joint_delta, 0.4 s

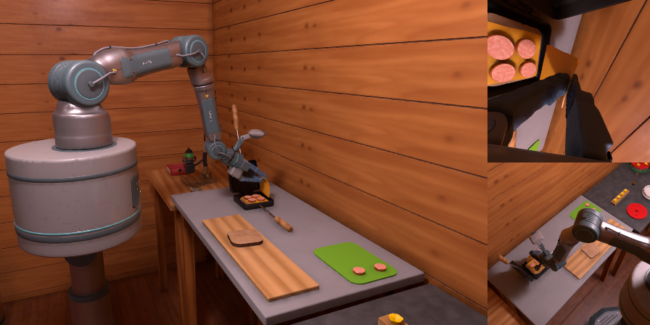R joints -37 71 96 31 -45 82, 650 347 114, 81 15 -57, 56 11 82, 1. Torso joints 454. Base. Camera 250 -1153 568, 20 95 -24, 98 -21 0

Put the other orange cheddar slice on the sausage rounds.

R488506471579592415499 B500500500
